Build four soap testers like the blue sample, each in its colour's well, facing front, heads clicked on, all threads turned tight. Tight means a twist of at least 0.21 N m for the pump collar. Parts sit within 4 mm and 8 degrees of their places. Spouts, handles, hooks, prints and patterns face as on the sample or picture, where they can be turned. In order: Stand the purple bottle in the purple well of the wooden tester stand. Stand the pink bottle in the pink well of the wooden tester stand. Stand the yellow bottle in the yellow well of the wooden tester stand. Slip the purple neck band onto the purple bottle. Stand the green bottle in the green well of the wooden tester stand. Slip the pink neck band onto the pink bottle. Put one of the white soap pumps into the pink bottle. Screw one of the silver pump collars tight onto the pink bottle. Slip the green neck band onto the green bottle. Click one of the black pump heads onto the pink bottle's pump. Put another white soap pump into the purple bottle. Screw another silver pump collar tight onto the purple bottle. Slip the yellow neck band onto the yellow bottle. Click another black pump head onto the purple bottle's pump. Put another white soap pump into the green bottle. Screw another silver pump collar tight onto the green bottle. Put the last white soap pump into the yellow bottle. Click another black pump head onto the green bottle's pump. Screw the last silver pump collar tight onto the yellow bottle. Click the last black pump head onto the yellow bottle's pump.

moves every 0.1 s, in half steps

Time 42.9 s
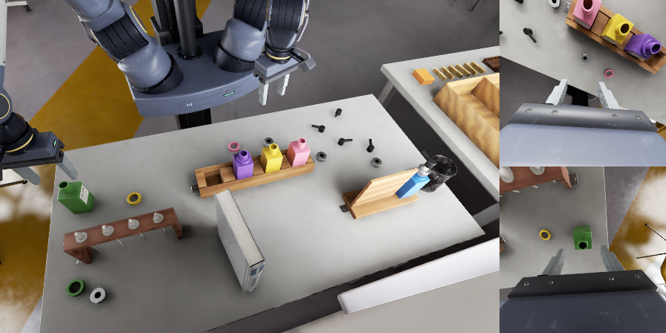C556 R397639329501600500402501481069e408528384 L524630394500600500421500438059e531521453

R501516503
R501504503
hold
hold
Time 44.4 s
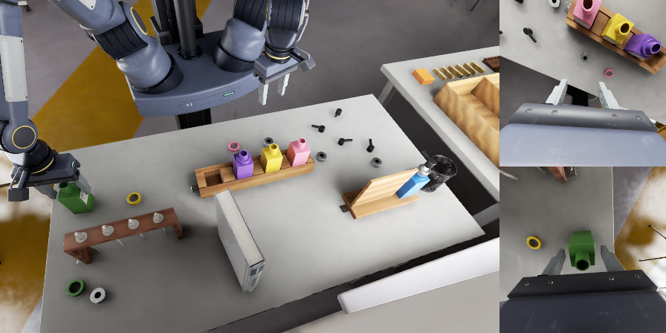C556 R397657329500600500402500481069e410535372 L524630394500600500421500438059e531521453

hold
hold
R499496502500500500473
hold
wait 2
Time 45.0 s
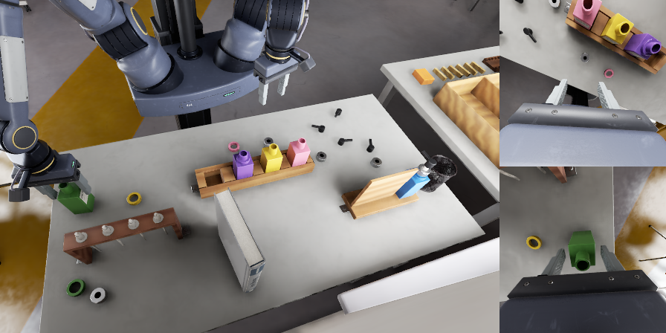C556 R397657329500600500402500480068e411535372 L524630394500600500421500438059e531521453

hold
hold
hold
hold
R501500503500500500494
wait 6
R501492503
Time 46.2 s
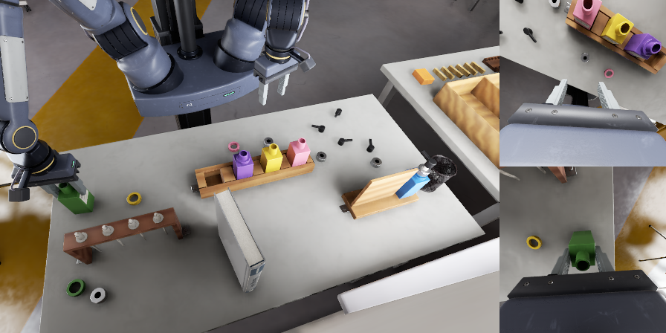C556 R397657329500600500402500480046e411535372 L524630394500600500421500438059e531521453

R504480502500496500500
R521456506499484502500
R544438511499470502500
R575444520500458500500
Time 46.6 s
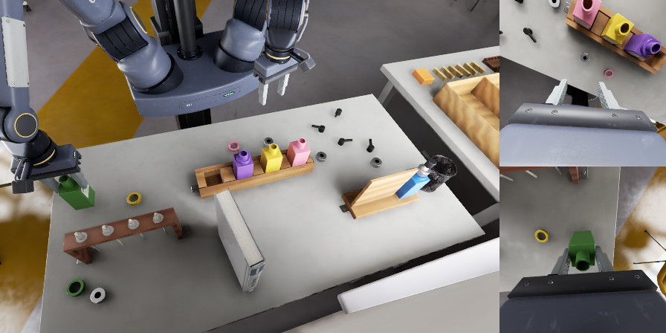C556 R402649330500600500405500469046e411530379 L524630394500600500421500438059e531521453

R600462524500448500500
R614476527500438500500
R613486529500436500500
R616492528501432498500
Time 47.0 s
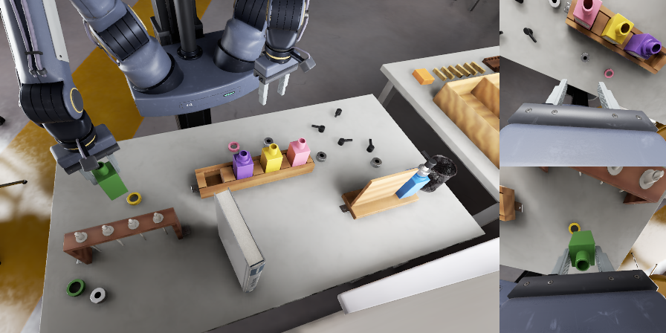C556 R425643335499600500427499431046e414526386 L524630394500600500421500438059e531521453

R616496528501430498500
R618496529500428500500
R613496529500430500500
R618496529501432498500
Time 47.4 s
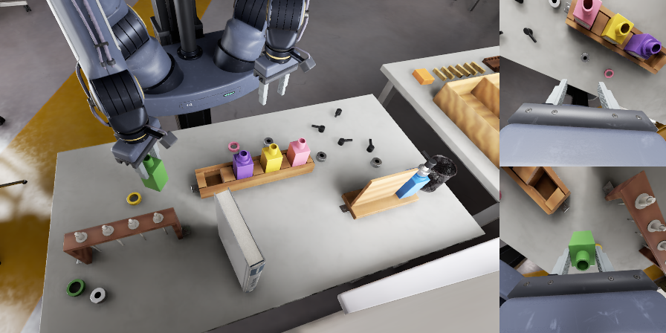C556 R448643340499600500467500406046e422526385 L524630394500600500421500438059e531521453

R614496527501438498500
R610498527500444500500
R608500526498448499500e560512488
R584504520499462497500e552512491
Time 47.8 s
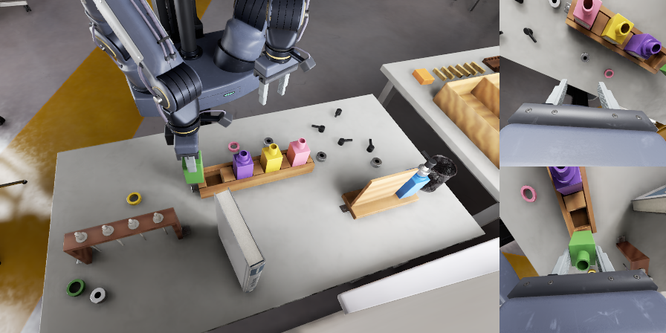C556 R476643346499600500518500402046e433529382 L524630394500600500421500438059e531521453

R558506514501478498500e536512491
R531506509500488500500
R515504505500494500500
R504502502
